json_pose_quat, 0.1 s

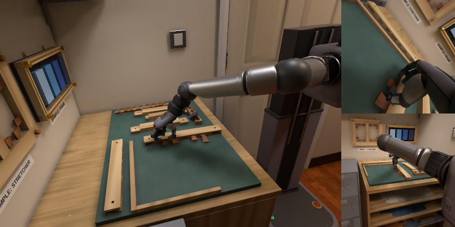R 50 -706 38, 0 0 -100, -5 -100 0, 13, tips 14 21 91, 14 58 92, 5 36 62, -8 34 56. Base. Camera 620 -771 449, -87 15 -46, 21 98 -8
{"arm": {"position": [0.050, -0.706, 0.038], "rotation": [0.001, 1.000, -0.023, -0.001], "gripper": 0.013, "thumb": [0.014, 0.021, 0.091], "index": [0.014, 0.058, 0.092], "middle": [0.005, 0.036, 0.062], "ring": [-0.008, 0.034, 0.056]}, "base": [0.000, 0.000, 0.000]}

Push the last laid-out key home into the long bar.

{"arm": {"position": [0.051, -0.706, 0.036], "rotation": [0.001, 1.000, -0.023, 0.000], "ring": [-0.008, 0.034, 0.055]}}
